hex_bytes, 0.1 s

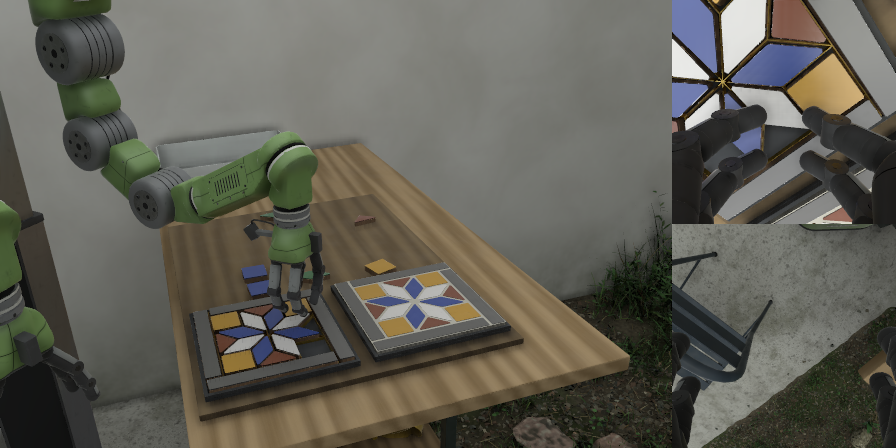R -379 493 569, 0 100 0, 49 0 87, 126, tips 18 -74 147, 18 74 147, -18 74 147, -18 -74 147. L -91 561 930, 0 100 -1, 41 1 91, 24, tips 19 20 146, 18 -20 147, -18 -20 147, -18 20 147. Base. Camera 630, -2 41 91, 100 5 0

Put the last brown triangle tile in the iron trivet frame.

8008008008008008000008008008008008008008008008008008008008298B78047FD7FE8E7CEE800800800800800800800800800800800800800800800
